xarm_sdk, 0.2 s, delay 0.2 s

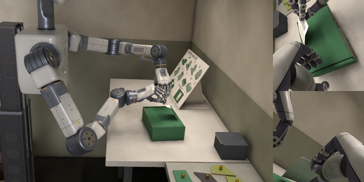R 588 -7 170, 84 10 -53, 53 6 85, 0, tips 15 38 124, 21 49 125, 5 52 124, -13 46 121, -28 49 109. L 584 142 141, -6 22 -97, -27 94 22, 41, tips 15 -19 124, 21 -75 126, 4 -75 125, -12 -76 122, -28 -78 110. Base. Camera 348 -1442 745, 7 93 -35, 100 -6 5
right.set_servo_cartesian([588.4, -7.3, 169.7, 122.2, 0.1, 96.5])
right.set_gripper_position(0)
right.move_thumb(15.2, 38.3, 124.2)
right.move_index(21.3, 49.3, 125.3)
right.move_middle(4.5, 51.9, 124.4)
right.move_ring(-12.5, 46.3, 120.8)
right.move_little(-27.6, 49.3, 109.4)
left.set_servo_cartesian([583.9, 142.3, 140.6, 167.0, 0.0, -163.6])
left.set_gripper_position(361)
left.move_thumb(14.9, -19.2, 124.2)
left.move_index(20.7, -74.8, 125.5)
left.move_middle(3.9, -75.1, 125.4)
left.move_ring(-12.3, -75.6, 121.7)
left.move_little(-27.6, -77.5, 109.5)
base.move(0.0, 0.0, 0.0)

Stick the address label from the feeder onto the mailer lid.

right.set_servo_cartesian([579.5, -8.4, 149.9, 122.3, 0.1, 96.5])
right.move_thumb(16.0, 42.3, 122.0)
right.move_index(20.8, 47.2, 124.9)
right.move_middle(4.6, 50.1, 123.5)
right.move_little(-27.5, 49.3, 109.4)
left.set_servo_cartesian([583.9, 142.4, 140.7, 167.0, 0.0, -163.6])
left.set_gripper_position(360)
left.move_thumb(14.8, -19.0, 124.2)
left.move_index(20.7, -75.0, 125.6)
left.move_middle(3.9, -75.4, 125.1)
left.move_ring(-12.4, -75.9, 121.6)
left.move_little(-27.4, -78.0, 109.5)
base.move(0.0, -0.1, 0.0)
